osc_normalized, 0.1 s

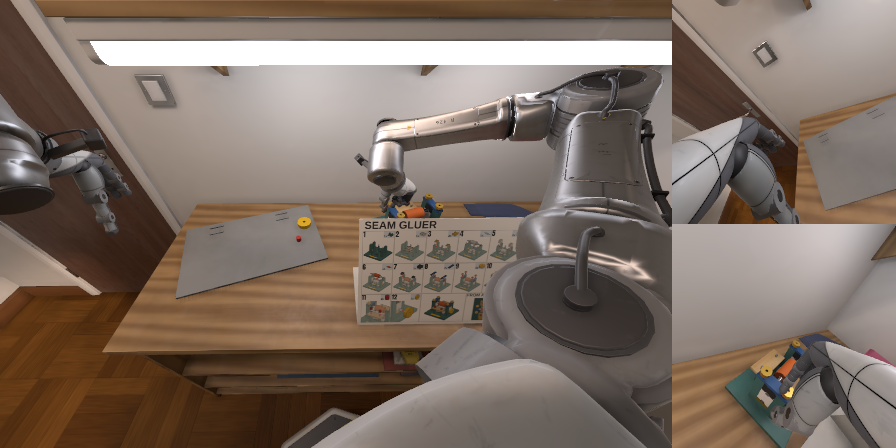R 521 -463 189, 17 3 -98, 7 -100 -2, 9, tips 16 32 134, 17 69 135, 6 47 80, -11 44 71. L 635 150 361, 0 0 -100, -100 0 0, 104, tips 9 10 133, 25 -112 135, 6 -113 135, -11 -113 131. Base. Head -30 44. Camera 126 -42 654, 62 -36 -70, -50 -86 0

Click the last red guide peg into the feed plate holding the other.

[0.076, 0.119, -0.038, -0.002, -0.024, 0.045, 0.82, 0.000, 0.000, 0.000, 0.000, 0.000, 0.000, 0.000, 0.000, 0.000, 0.000, 0.000, 0.000, 0.000, 0.000, 0.000, 0.000, 0.000, 0.000, -1.00, 0.000, 0.000, 0.000, 0.000, 0.000, 0.000, 0.000, 0.000, 0.000, 0.000, 0.000, 0.000, 0.000, 0.000, 0.000, 0.000, 0.000]
